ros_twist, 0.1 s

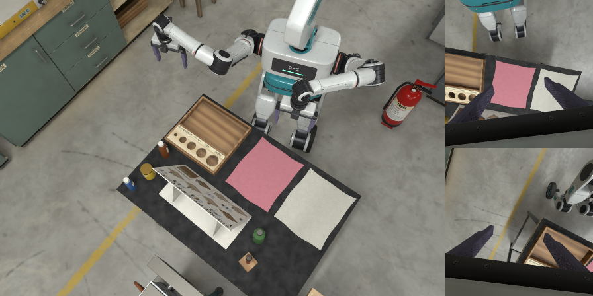R 240 -571 251, 0 0 -100, 0 100 0, 128. L 435 71 329, 0 0 -100, 0 100 0, 128. Base. Camera 1181 92 1698, -37 -18 -91, -33 94 -5

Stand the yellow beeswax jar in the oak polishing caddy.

right_twist: {linear: {x: 0.000, y: 0.000, z: 0.000}, angular: {x: 0.00, y: 0.00, z: 0.00}}
right_gripper: {position: 0.128}
left_twist: {linear: {x: -0.001, y: -0.004, z: -0.002}, angular: {x: 0.00, y: 0.00, z: 0.00}}
left_gripper: {position: 0.128}
cmd_vel: {linear: {x: 0.000, y: 0.000}, angular: {z: -0.42}}
